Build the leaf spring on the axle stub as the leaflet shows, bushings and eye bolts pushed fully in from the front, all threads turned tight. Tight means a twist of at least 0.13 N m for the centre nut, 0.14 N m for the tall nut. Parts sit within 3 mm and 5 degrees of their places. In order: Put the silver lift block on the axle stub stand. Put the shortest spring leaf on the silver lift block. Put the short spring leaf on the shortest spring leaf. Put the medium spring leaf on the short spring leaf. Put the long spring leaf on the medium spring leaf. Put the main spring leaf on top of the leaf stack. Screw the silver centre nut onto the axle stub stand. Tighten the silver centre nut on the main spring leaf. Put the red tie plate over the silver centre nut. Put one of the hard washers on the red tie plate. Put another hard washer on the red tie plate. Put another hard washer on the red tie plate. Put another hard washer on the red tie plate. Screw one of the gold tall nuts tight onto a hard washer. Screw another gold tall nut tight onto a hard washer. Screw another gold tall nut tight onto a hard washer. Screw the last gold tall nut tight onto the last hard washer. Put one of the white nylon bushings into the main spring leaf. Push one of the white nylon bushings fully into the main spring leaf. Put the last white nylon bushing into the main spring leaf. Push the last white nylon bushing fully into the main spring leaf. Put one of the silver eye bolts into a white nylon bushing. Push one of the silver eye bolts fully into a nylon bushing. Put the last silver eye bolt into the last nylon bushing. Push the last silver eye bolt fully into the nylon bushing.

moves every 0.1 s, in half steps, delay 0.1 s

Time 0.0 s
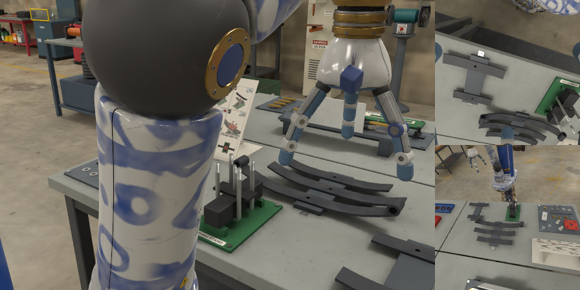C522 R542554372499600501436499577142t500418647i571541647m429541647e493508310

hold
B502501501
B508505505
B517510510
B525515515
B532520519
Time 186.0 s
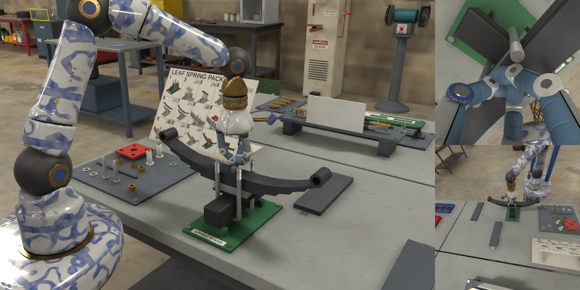C522 R510606479501600501451501413007t500498640i510484640m514500632e435514465

Rt500487506m479507513
Rt500494502m483506510
Rt500472506i482499492m499498502
Rt500444502i486499494m496500504
R502500502500500500500t500463501i489500496m495501505 B500500500
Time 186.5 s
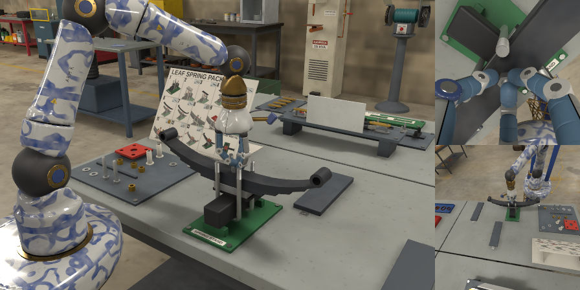C522 R509605475501600500450501413013t500471651i513500647m502500638e435513464

Rt500502494m494503505
R500502502t500521494i489501495m496501503
Rt500518496i489500495m498500502
Rt500508498i488499494m499500501
R498504502500492500500t500504499i492501494m496502501
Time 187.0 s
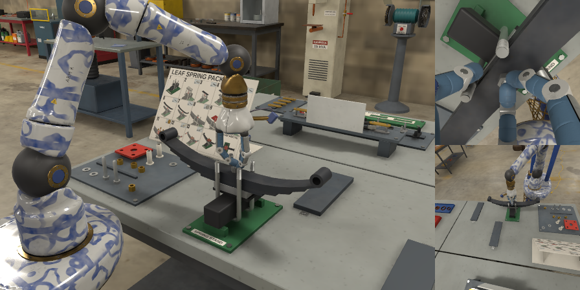C522 R510604475501600500450501413016t500463646i511501646m500500640e435513464

R498504502500478502500t500503499i491500494m497501501
R498502502500474502500t500503499i491500494m498501500
R496500504500482500500t500503499i491499495m500501500
R493500505t500497502i506507503m487508507
Rt500502502
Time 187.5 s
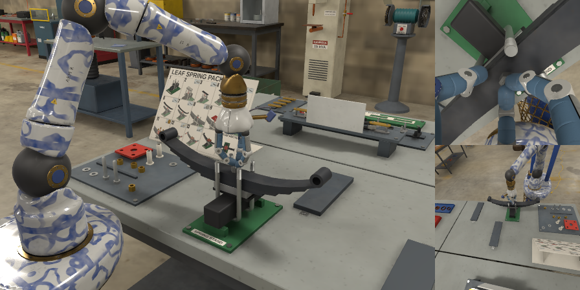C522 R509604476501600501463501407014t500468644i509501643m497500640e435513463

Rt500508502
Rt500511501
Rt500512500
R498502500500482500500t500507498i491496496m505498498
R498502500500444500500t500520489i473486482m523487484
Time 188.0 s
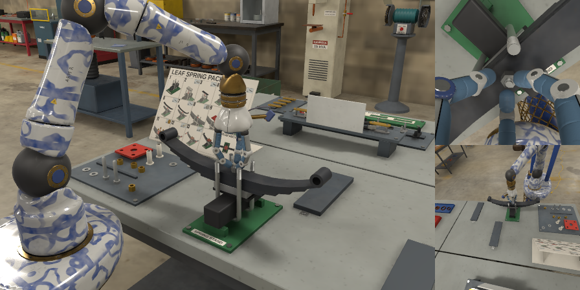C522 R509604476501600501464501407018t500479647i515507646m489506645e434513463

R500500500498412500500t500531479i462479464m535481466
R500500502498398502500t500525483i462478464m532482469
R499506506500414502500t500513492i470483473m528485475
R497514506502454500500t500506497i476486481m523488483
R495520506t500501500i482489487m517491489
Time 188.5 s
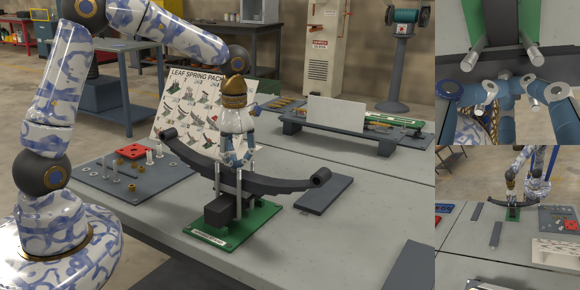C522 R510604475501600500533500406000t500494638i506504643m495502641e436512460

R495520508500498502500i483490488
Rt500508496i474484477m525486479
R495520508t500506497i476485480m523487482
Rt500504499i478487483m521488485
Rt500505498i478486482m521488484
Ri477486481m522488483
Rt500506497i476486480m523487482
Rt500507497i475485479m524487481
R495520508500506502500i475485478m524486480
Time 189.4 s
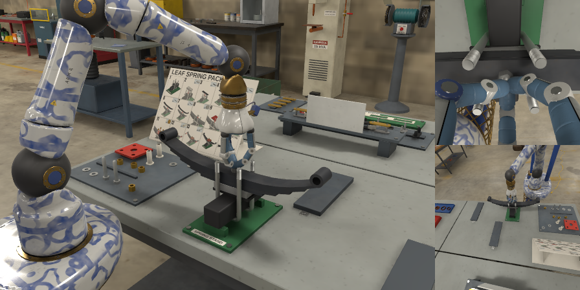C522 R510605475502600500535500406000t500494638i506504643m495502642e436512459

R495520508500518502500t500508496i474484477m525486479
R495520508500530502500t500509495i473484476m526485478
R495520508500534502500i472484475m526485477
R495520508500536502500t500510494i471484474m527485476
R497520508500536502500t500508496i473485477m525486479
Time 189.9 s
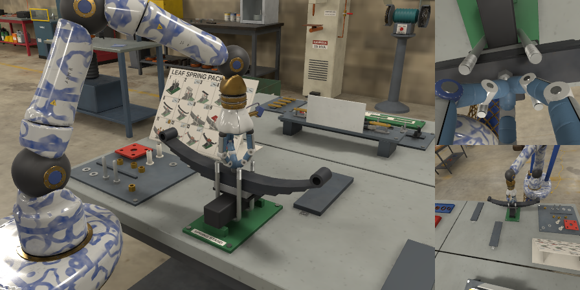C522 R509605475501600501518500402000t500494638i506503643m496503641e436512460

R497518508500530500500t500504499i477487482m521488484
Rt500488509i506504504m492504505
Rt500494509
Rt500489507i499499500m500500501
hold
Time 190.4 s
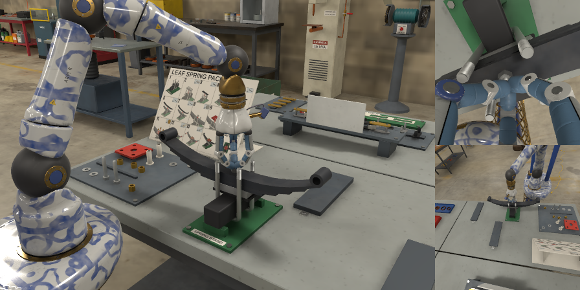C522 R509605475502600501499501400000t500496638i507506644m493505644e435512461

R498520504500506502500t500489506i495495498m505495498
R497520506500518502500
R497520506500526502500
R499520506500528502500
R499520506500524502500
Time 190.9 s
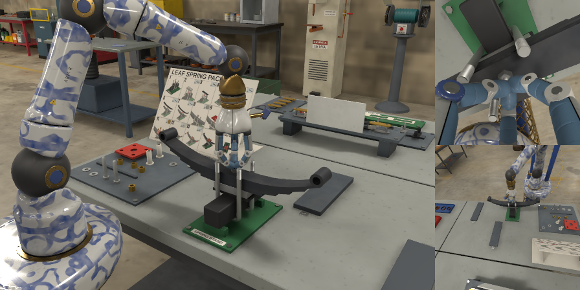C522 R509605475502600501488501401000t500495638i507505644m494505644e435512461

hold
hold
hold
R499520506500486502500i496498499m502497499
R499518506500474502500t500490508i500500501m498499501
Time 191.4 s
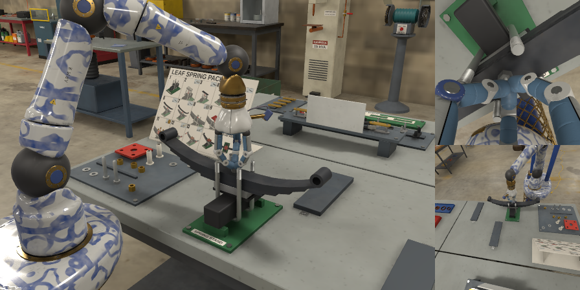C522 R509605475501600501478501402000t500495638i507504644m495505644e435513462

R499510506500478502500t500489508i505503502m493502502
R499500508i507503502m491503502
R499500506t500486509i508503502m493503502
Rt500488507
Rt500497502
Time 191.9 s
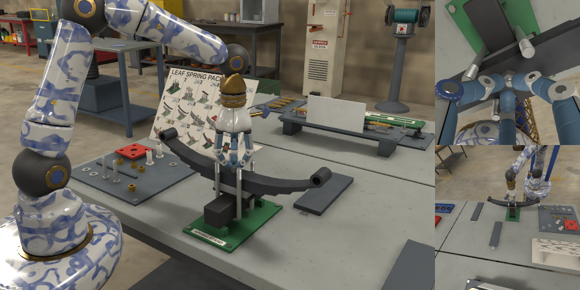C522 R509604476501600501491501400013t500485646i511508645m487507646e435513461

Rt500501499
Ri500499500
Ri499500500
R500500500500478500500
R500500500500442500500
R500500500498414500500
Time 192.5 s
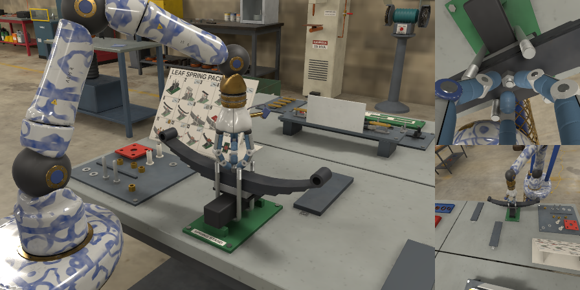C522 R509604476500600501497501400017t500483646i515508647m486508647e435512461

R500500500498404500500
R500502500500402500500
R500502500500402500500
R500500500500402500500
R500500500500402502500
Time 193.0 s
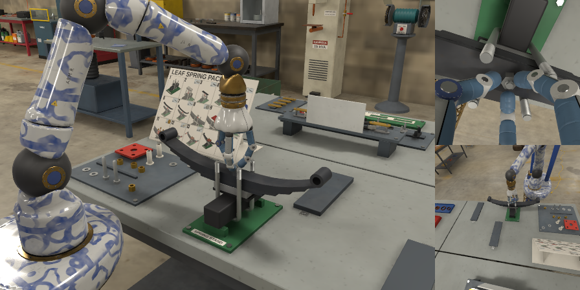C522 R509604476501600500572499431017t500483646i514509647m486508647e436512458

R500500500500402502500
R500500500500402500500
R500504498500422500500
R500514496500460500500
R500516496
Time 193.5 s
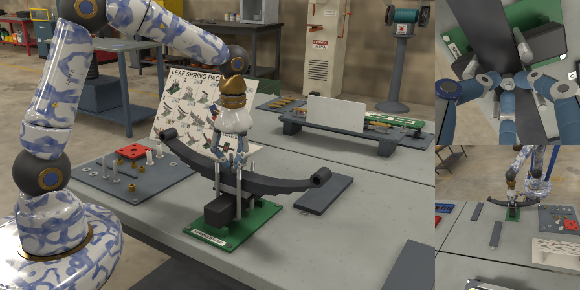C522 R509604476501600501600499508017t500483646i514509647m486508647e437511455

R500510498
hold
hold
Rt500501501m502498500
Rt500503501m504497500
Rt500500501i499499499m501499499
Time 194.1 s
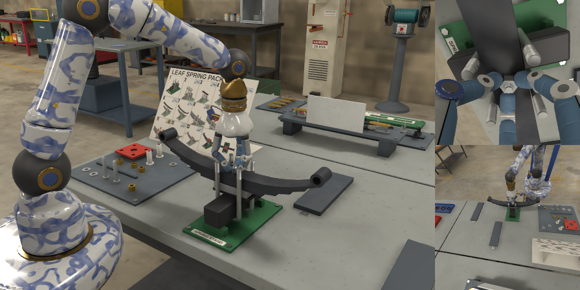C522 R509606476501600501599499513016t500485646i514509647m486508647e438512455

Rt500513492i481488488m518489488
Rt500526482i465480471m533480471
Rt500533473i459476457m540476457
Rt500533473i459476456m541477456
Ri459476457
Rt500532475m540477457
hold
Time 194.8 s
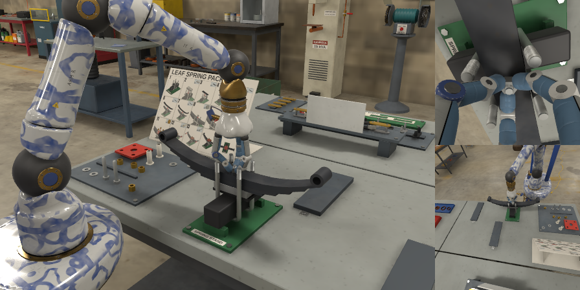C522 R509607476501600501599499513010t500489644i512507645m489507645e438512455

hold
R500498500500514500500
R500498500500528500500
R500498500500534500500
R500498500500532500500
R500498500500522500500
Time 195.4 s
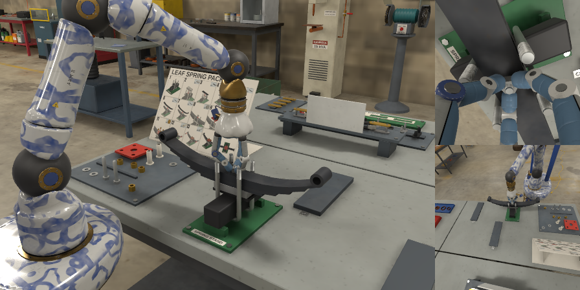C522 R509607476501600501600499494010t500489644i514505645m490508645e438512455

Ri457480457m537474458
hold
hold
R500498502500484500500t500518489i473488482m522484482
R500496502500472500500t500499500i499500500m501500500
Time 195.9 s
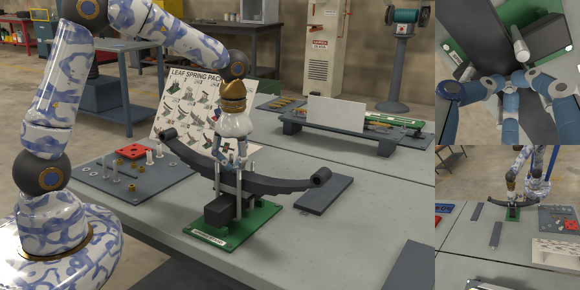C522 R509607476501600500599499489010t500489644i514505645m492509645e438512456

R500488502500478500500i500499500m501501500
R500480504
R500484504t500502499
Rt500501500i499500500m500499500
Rt500498501i500502501m497499501
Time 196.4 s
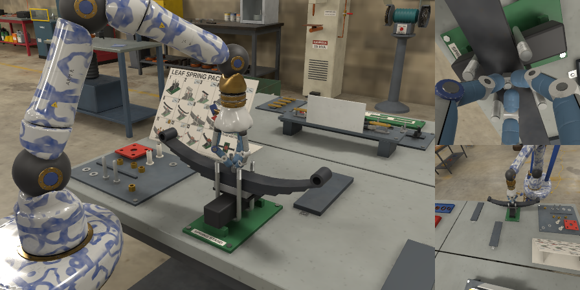C522 R509604476501600501600499502011t500488644i514504645m492510645e437511455

Rt500497502i500503501m496499501
R500500500500508500500t500497502m496499501
R502500500500544500500t500498501i500502500m497499501
R500500500500586500500
R500500500500608500500t500499500
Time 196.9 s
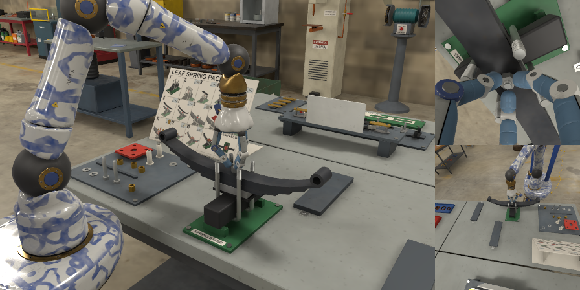C522 R509604476501600500598499480015t500485646i514507646m487508646e437511456

R500498500502612500500m499500500
R500498500502612498500
R500500498500604498500
R500510496500566500500
R503518494500526500500
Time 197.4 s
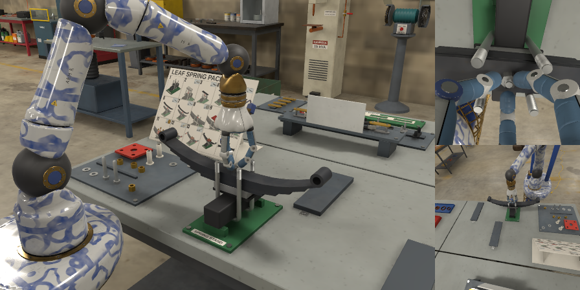C522 R509604476501600500540500408016t500484646i514508646m486508647e436512459

R501514494
Ri501500501
hold
Rm502499500
R500502500t500507497i491494495m509495496
Rt500523487i473484480m526485481
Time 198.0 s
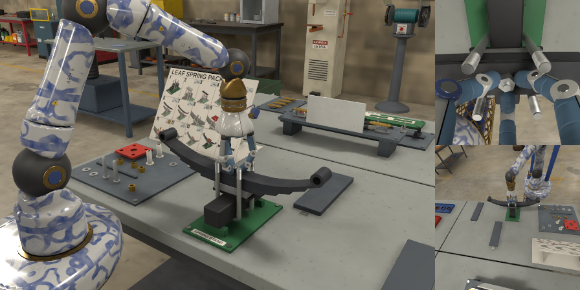C522 R509606475501600500536500407017t500483647i515509647m487508646e436512460

Rt500534477i461477463m537479464
Rm534479466
Rt500527482i466481471m530481473
Rt500526483i467482473m528482475
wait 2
R502498498500514500500
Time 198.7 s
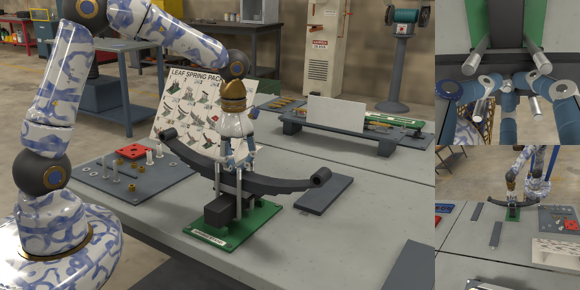C522 R509607476501600501536500407011t500486645i513507645m491507644e436512460

R502498498500528500500t500527482i466481470m529480473
R502498498500536500500t500531478i462480464m533478467
R502498498500536500500t500534475i460478459m535477462
R502498498500536500500t500535473i458478456m537476459
R502498498500534500500
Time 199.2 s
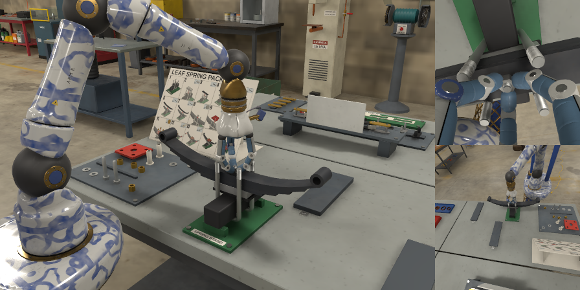C522 R509607476501600501512500401010t500486645i513506645m491507644e436513461

R502498498500524500500
hold
hold
R502498498500512500500
R502498498500524500500
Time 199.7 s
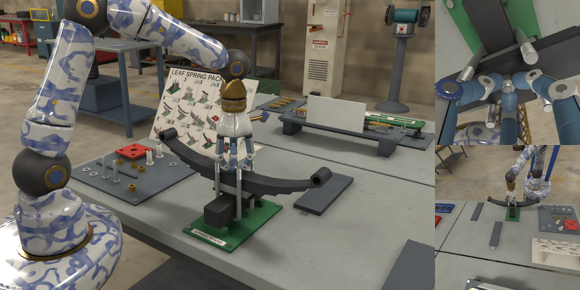C522 R509607476501600501498501400010t500486645i513506645m491507644e436513461

R502498498500530498500
R502498498500528498500m536475459
R502498496500520500500
Rm535474460
hold
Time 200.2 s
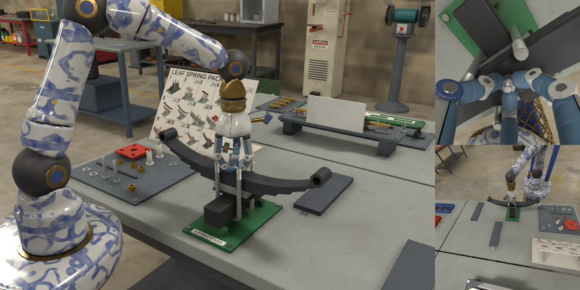C522 R509607476501600501478501402010t500486645i514505645m492508644e436513462

hold
R502498496500486500500t500519489i473488482m521484483
R502496498500474500500t500501500i499500500m501500500
R502488500500480500500t500501500m501500500
R502480504t500501500
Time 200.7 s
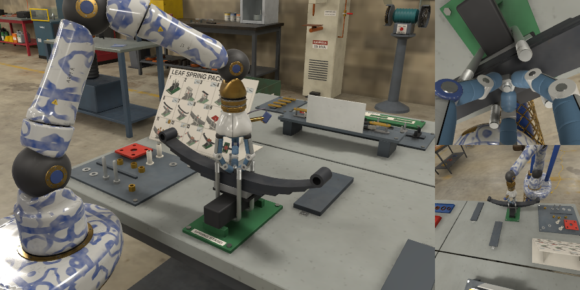C522 R509607476501600501489501401013t500484646i514506646m490508645e436513462

R500482504500498500500t500502499
Ri500499500m501499499
Ri501502501m497500501
Rt500499501m495501502
R500500500500494500500t500498501i501503501m495501502
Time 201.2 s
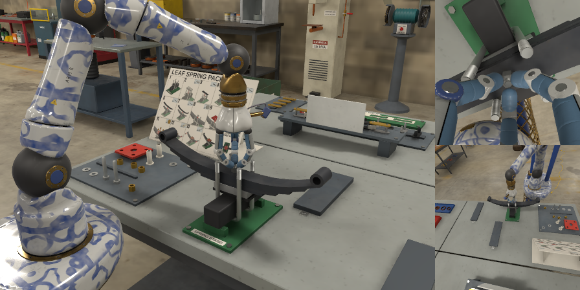C522 R509604476501600501491501400011t500486645i514506646m491508645e435512461

R500500500500462500500
R500500500498426500500m498500500
R500500500498406500500m498500500
R500500500500402500500
R502500500500402502500
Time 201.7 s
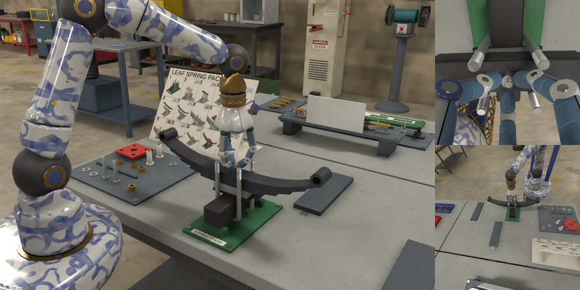C522 R509604476501600500543500410016t500484646i514508647m486508646e436512459

R500500500498402502500
R500500500498402500500
R500500500500404500500
R500500498500404500500
R500500500500402502500
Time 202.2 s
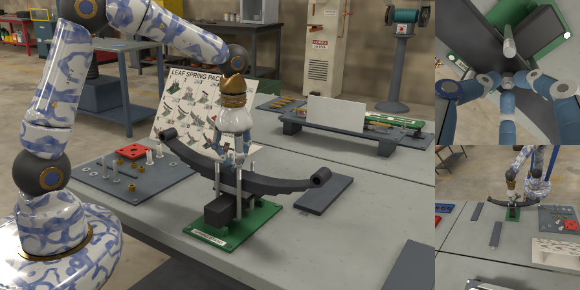C522 R509604476501600500597499477017t500484646i514508647m486508646e437511456

R500500500500402502500
R500502500500410500500
R500510498500442500500
R498518498
R498514498
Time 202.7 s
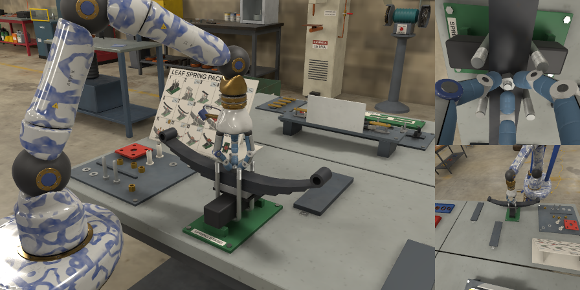C522 R509605476501600501589499545016t500484646i513508646m486508646e438511454

R498506500500500500500
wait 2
Rt500502500m502499500
Rt500505500m504498500
Rt500504500
Rt500506496i492493495m509495495
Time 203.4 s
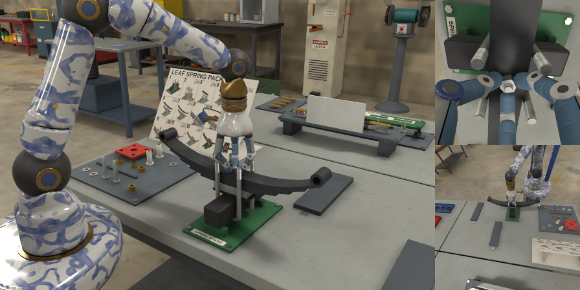C522 R509606476501600501589498545015t500485647i513509646m486508647e438511454

R498504502t500520487i473483480m526485480
Rt500531476i462476463m537478463
Rt500534474i460475458m539477459
Rt500534473i460475456m539477457
Rm539476457
hold
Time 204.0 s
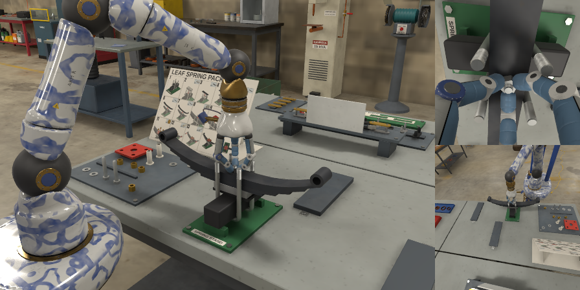C522 R509607476501600502589498545010t500488645i512508645m489507645e438512454

hold
R498500502498514500500
R498500502498528500500
R498500502498536500500
R498500502498538500500i457479456
R498500504498538500500i455482455m536473458
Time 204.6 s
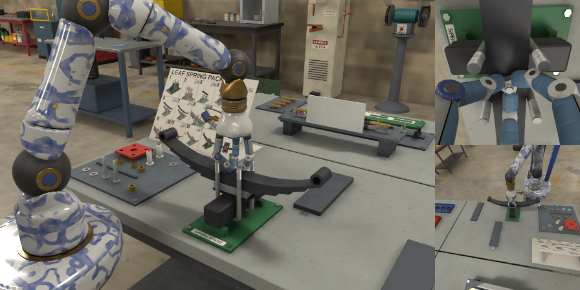C522 R509607476501600501595499531010t500489644i514504645m491509645e438512454

R500498504500534500500
R500498504500522500500t501532475i454485456m533470459
Rt501532475i453486456m531468460
hold
Rt501532475i452488455m530467460
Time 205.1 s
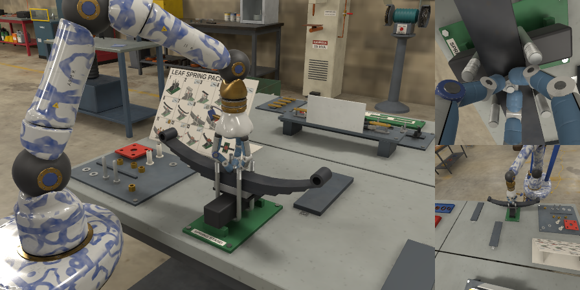C522 R509607475501600500600499510011t500489644i516501645m495512644e438512455

R499498506500504498500t501532475m530466460
R499498506500514498500t502532475i451489455m529466460
R499498506500524500500t502532475m529465459
R500498504500530500500t502532475i451490455
R500498504500530500500t502532475i451490454m529464459
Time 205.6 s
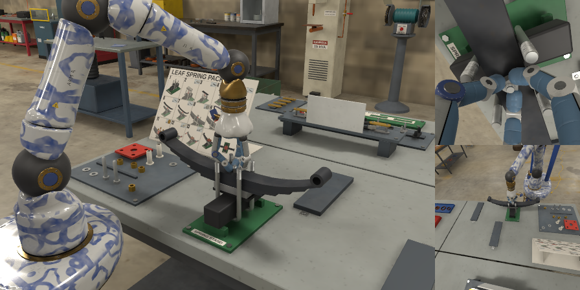C522 R509607475501600500600499499011t500489644i516501645m495512644e438512455

R500498504500520500500t502532475i450491454m528463458
R502498504500510500500t502532475
Rt503532475i450492454m528462458
Rt503532475i449492453m528462457
R500498504500500500500t502526482i454488459m526467465
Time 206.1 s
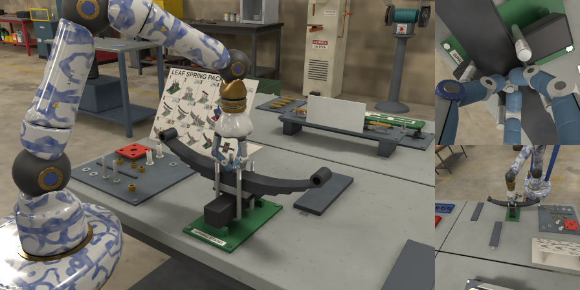C522 R509607475501600500599499489011t500489644i516501645m495512644e438512456

R500498504500488500500t501509495i481495491m511489492
R500498504500476500500t500499500i500500501m500501500
R501488506500482500500m501500500
R501480506i499500500m501500500
R502484504500500498500t500502499m502498499
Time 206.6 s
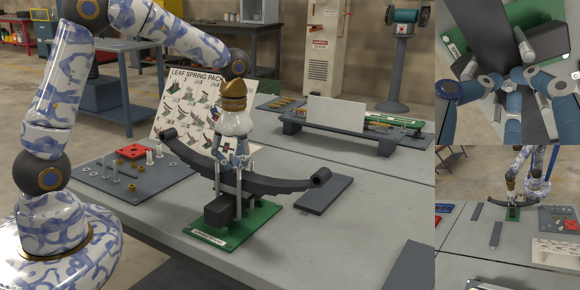C522 R509605476501600501600499502014t500486645i516502646m493513645e438512455

Rt500501500i499501499m499499500
Rt500499501i499503500m495498501
Rt500497502i499505501m494497502
R500500500500496500500m494497502
R500500500500476500500t500498501i500503501m496498501
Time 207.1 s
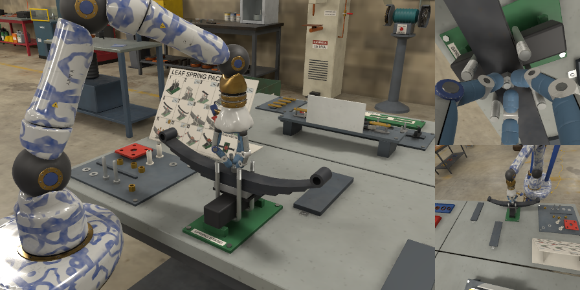C522 R509604476502600501600498502013t500486646i514505646m490510646e437511455

R500500500500454502500i500502500
R500500500498442502500t500499500m498500500
R500502500498444500500
R500510498500464500500
R500516496
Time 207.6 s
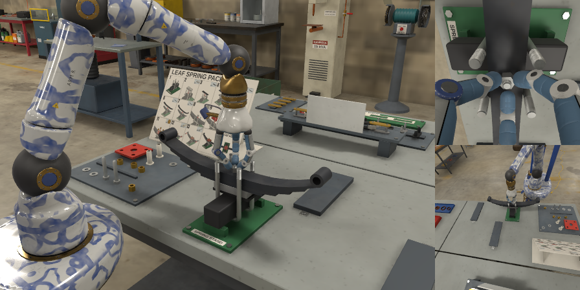C522 R509604476501600500591499542016t500484646i514508646m486508646e438511454

R502514498
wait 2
Rt500499500m502499500
Rm504498500
hold
Rt500506498i492495496m508495496
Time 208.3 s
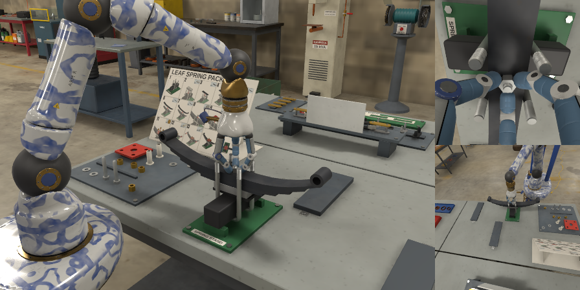C522 R510606476501600501590499544016t500483646i514509646m487508646e439512454

R498502500t500522488i474484481m525485481
Rt500533477i461477463m537478462
Rt500535473i460476456m540477455
Rt500532476i462477461m538478460
Rt500527482i466480469m533481469
Rt500523485i469482474m530482474
hold
R500498500500502500500
R500498500500514500500
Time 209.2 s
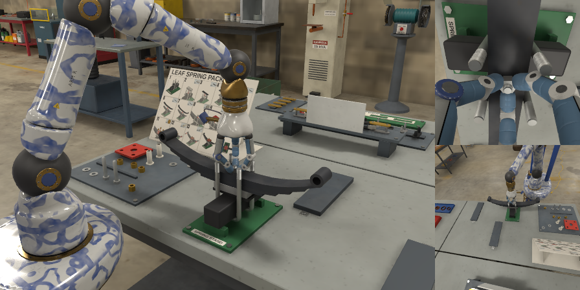C522 R510607476501600500590499544010t500487645i511508645m490506645e439512454

R500498500500528498500
R500498500500534498500t500526483i467481471m532481471
R500498500500534500500t500529480i463480466m534479466
R500498500500536500500t500532476i460480459m536476460
R500498502500534500500t500533474i457480456m536475458
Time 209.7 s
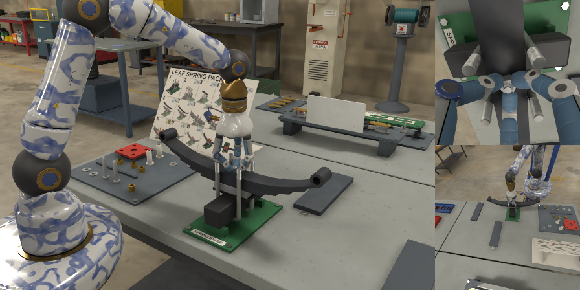C522 R510607476501600501597499523010t500487645i513505645m492508645e438512455

R500498502500522500500m535474459
Ri456483457
Rm532472460
hold
R500498504500502500500i455484457
R500498504500510500500
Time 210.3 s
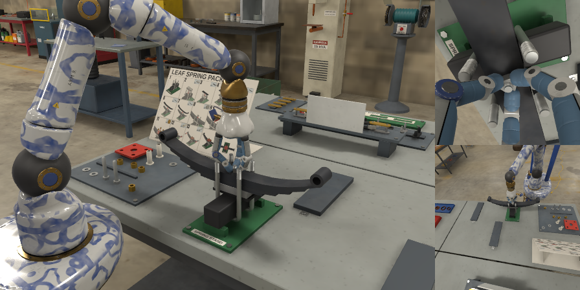C522 R510607475501600500600499507010t500487644i515503645m494509644e438512455

R500498504500520500500i454485456m531471460
R500498504500526500500
R500498504500526500500
R502498504500518500500t501533475i453487456m530469460
R502498504
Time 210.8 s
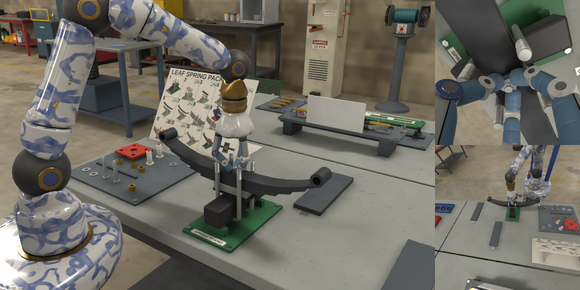C522 R509607475501600500600499491011t500487644i515502645m495510644e438512456

Rt501533475i452488455m529467460
Rt501533475
R502498504500498498500t501526482i457488464m527472468
R502498504500486498500t500510495i484495492m510490492
R502496504500474500500t500501500i499500500m501500500
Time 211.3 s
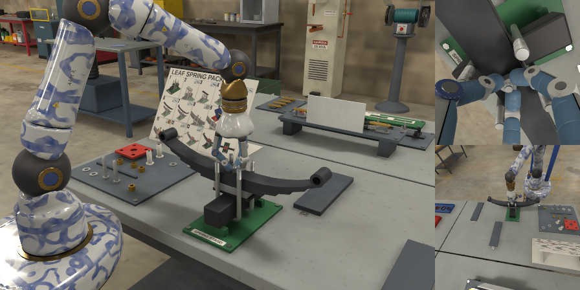C522 R509607475501600501599499489011t500487644i515502645m495510644e438512456

R499488506500480500500t500501500m501500500
R497480508500492500500
R497484506
hold
Ri500501501m498499500
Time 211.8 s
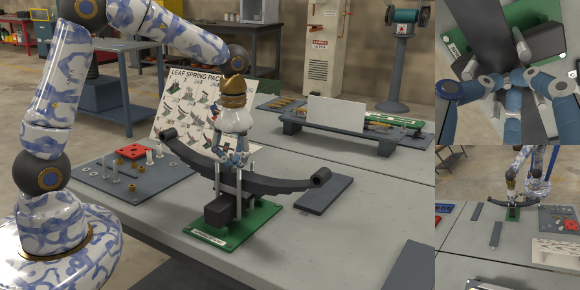C522 R509604476501600501600499501011t500487645i515502645m494511645e437511455

hold
R500498500500492500500i500501500m497500500
R500500500498456500500
R500502498498424500500m498500501
R502510498500440500500t500498501i500503500m496499501
